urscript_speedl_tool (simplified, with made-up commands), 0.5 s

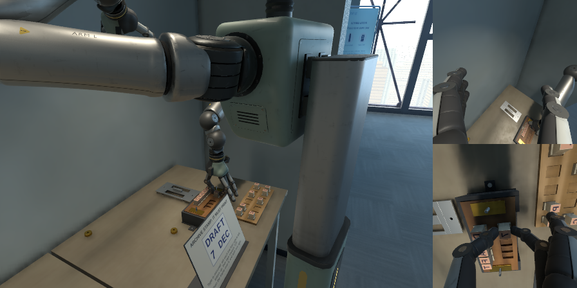R -11 563 868, -1 100 -3, 88 0 -48, 18, tips 0 -19 144, 23 78 145, 0 17 146, -23 87 141. L -273 -35 818, -14 43 89, 99 1 15, 126, tips 0 76 145, 23 -74 147, 0 -74 147, -23 -74 147. Base. Camera 1423, -1 37 93, 100 3 0

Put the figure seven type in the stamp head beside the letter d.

right: speedl(in_tool([0.001, -0.001, -0.013, 0.00, 0.00, 0.00]), a=5)
right: rq_move(181)
right: set_thumb([0.000, -0.020, 0.001])
right: set_index([0.000, 0.030, -0.017])
right: set_middle([0.000, 0.020, 0.001])
right: set_ring([0.000, 0.016, -0.012])
left: speedl(in_tool([0.000, 0.000, 0.000, 0.00, 0.00, 0.00]), a=5)
left: rq_move(0)
left: set_thumb([0.000, 0.000, 0.000])
left: set_index([0.000, 0.000, 0.000])
left: set_middle([0.000, 0.000, 0.000])
left: set_ring([0.000, 0.000, 0.000])
set_base([0.000, 0.000, 0.000])
